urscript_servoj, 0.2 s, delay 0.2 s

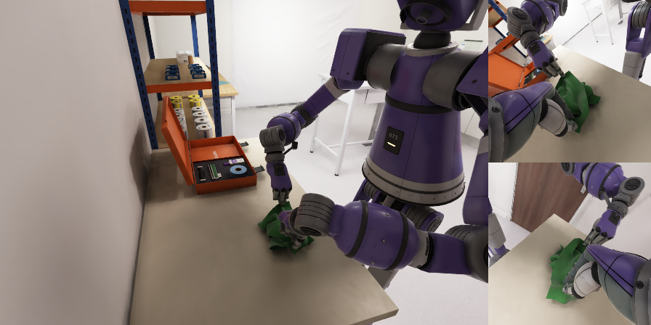R joints 17 44 -29 117 65 -67 -41, 315 -127 64, 0 0 -100, 23 97 0, 0, tips 14 37 125, 18 50 125, 7 45 63, -11 43 56. L joints 41 27 -45 95 72 -79 -61, 372 40 65, 1 0 -100, 21 98 0, 0, tips 15 -37 124, 16 -52 126, 6 -45 63, -10 -43 56. Torso joints 525. Base. Camera 675 431 599, -32 -80 -50, -93 38 -1
servoj([0.3025, 0.7674, -0.5091, 2.0377, 1.1343, -1.1753, -0.7236]) # right
rq_move(255) # right
set_thumb([0.014, 0.037, 0.125]) # right
set_index([0.018, 0.050, 0.125]) # right
set_middle([0.007, 0.045, 0.063]) # right
set_ring([-0.011, 0.043, 0.056]) # right
servoj([0.7217, 0.4787, -0.7883, 1.6528, 1.2538, -1.3788, -1.0597]) # left
rq_move(255) # left
set_thumb([0.015, -0.037, 0.124]) # left
set_index([0.016, -0.052, 0.126]) # left
set_middle([0.006, -0.045, 0.063]) # left
set_ring([-0.010, -0.043, 0.056]) # left
set_torso([0.525])
set_base([0.000, 0.000, 0.0000])

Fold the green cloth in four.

servoj([0.3034, 0.7600, -0.5154, 2.0341, 1.1257, -1.1737, -0.7219]) # right
rq_move(254) # right
set_thumb([0.017, 0.056, 0.118]) # right
set_index([0.020, 0.032, 0.117]) # right
set_middle([0.007, 0.044, 0.063]) # right
servoj([0.7213, 0.4772, -0.7895, 1.6539, 1.2520, -1.3783, -1.0575]) # left
set_thumb([0.017, -0.055, 0.118]) # left
set_index([0.021, -0.032, 0.117]) # left
set_base([0.000, 0.000, 0.0001])
